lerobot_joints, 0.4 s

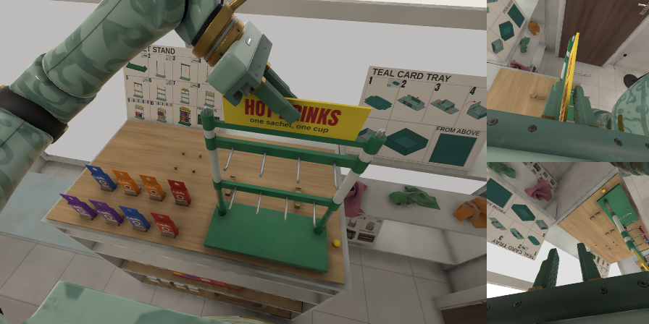R joints 114 68 -71 86 -122 135 -83, 444 -405 513, 28 31 -91, -84 53 -7, 30. L joints 77 33 -52 115 125 -88 14, 389 3 415, 0 -76 -65, -100 0 0, 18. Torso joints 440. Base. Head 12 50. Camera 111 16 613, 63 13 -77, 21 -98 0
{"right_j1.pos": 114.3, "right_j2.pos": 68.4, "right_j3.pos": -71.3, "right_j4.pos": 85.6, "right_j5.pos": -122.3, "right_j6.pos": 134.9, "right_j7.pos": -82.7, "right_grip.pos": 27, "left_j1.pos": 76.6, "left_j2.pos": 33.1, "left_j3.pos": -51.7, "left_j4.pos": 115.4, "left_j5.pos": 124.8, "left_j6.pos": -87.7, "left_j7.pos": 14.4, "left_grip.pos": 17, "t1.pos": 439.9, "forward.pos": 0.0, "left.pos": 0.0, "turn_left.pos": 0.0, "pan.pos": 12.0, "tilt.pos": 49.9}

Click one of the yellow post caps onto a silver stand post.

{"right_j1.pos": 114.3, "right_j2.pos": 68.4, "right_j3.pos": -71.3, "right_j4.pos": 85.6, "right_j5.pos": -122.3, "right_j6.pos": 135.0, "right_j7.pos": -82.6, "right_grip.pos": 27, "left_j1.pos": 78.3, "left_j2.pos": 37.1, "left_j3.pos": -49.0, "left_j4.pos": 114.3, "left_j5.pos": 130.9, "left_j6.pos": -89.2, "left_j7.pos": 12.7, "left_grip.pos": 26, "t1.pos": 439.9, "forward.pos": 0.2, "left.pos": 0.0, "turn_left.pos": 0.0, "pan.pos": 11.9, "tilt.pos": 49.9}
